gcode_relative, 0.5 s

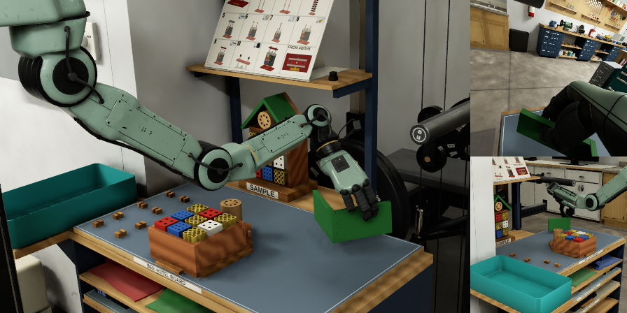R 773 71 820, 34 -5 -94, -17 -99 0, 6, tips 20 42 148, 31 67 150, 8 67 150, -13 50 70. Base. Camera 24 -1225 1473, 29 90 -32, 94 -32 -6

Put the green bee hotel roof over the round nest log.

G91 G1 X-40.3 Y33.3 Z24.8 A0.0 B0.0 C21.6 S0.0
M100 (ring) 0.0 0.8 -1.4
